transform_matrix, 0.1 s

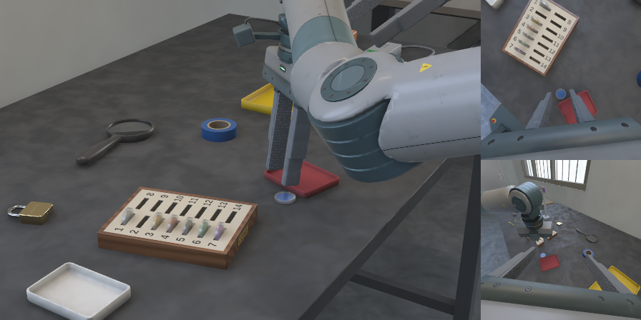R 609 -292 212, 61 61 -50, 66 -75 -11, 128. L 659 -101 50, 10 10 -99, 72 -70 0, 44. Camera 295 841 552, 38 -82 -43, -91 -41 -1
right matrix: 0.443 0.657 0.610 0.609 0.261 -0.745 0.613 -0.292 0.858 -0.112 -0.501 0.212; gripper: 0.128
left matrix: 0.688 0.718 0.099 0.659 0.712 -0.696 0.099 -0.101 0.140 0.002 -0.990 0.050; gripper: 0.044

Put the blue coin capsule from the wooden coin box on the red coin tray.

right matrix: 0.442 0.657 0.611 0.609 0.262 -0.746 0.613 -0.292 0.858 -0.111 -0.501 0.212
left matrix: 0.688 0.718 0.100 0.659 0.711 -0.696 0.100 -0.100 0.141 0.002 -0.990 0.039
